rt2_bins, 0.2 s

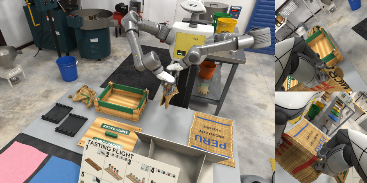R 644 -49 263, 0 2 -100, -1 100 2, 0, tips 17 42 134, 25 58 136, 5 57 137, -11 51 131. L 511 -57 263, 0 -2 -100, -2 100 -2, 3, tips 16 -36 135, 26 -55 136, 6 -57 137, -12 -53 132. Base. Camera 1537 58 918, -76 -25 -60, -33 94 2

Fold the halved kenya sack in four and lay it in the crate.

0 128 128 128 128 128 128 255 128 128 128 128 128 128 128 128 128 128 128 128 128 128 128 128 128 128 255 128 128 128 128 128 128 128 128 128 128 128 128 128 128 128
